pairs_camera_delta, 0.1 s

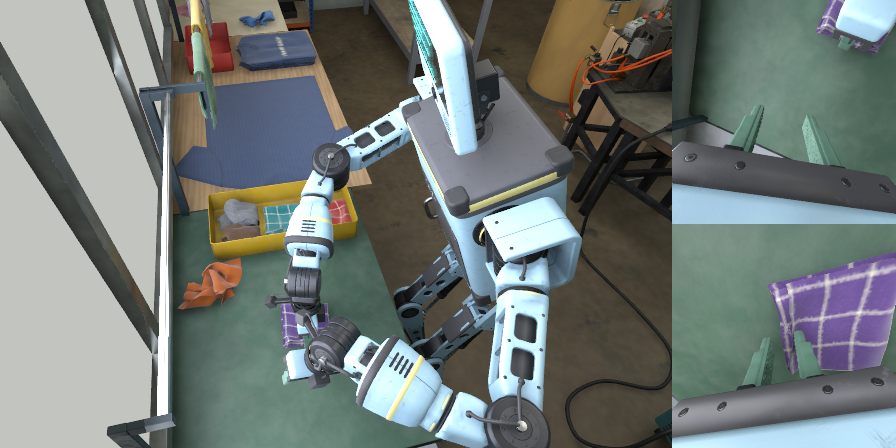R -73 292 1151, -1 77 64, -13 -64 76, 26. L -76 321 947, -37 54 76, 90 -1 44, 49. Base. Camera 1086, 2 -66 -75

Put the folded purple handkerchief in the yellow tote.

R: position x=+0 y=+3 z=-3 rotation rx=-1.1 ry=+0.0 rz=+0.0 | L: rotation rx=+0.0 ry=+0.2 rz=+0.0 | base forward=+0 left=+0 turn_left=+0.0
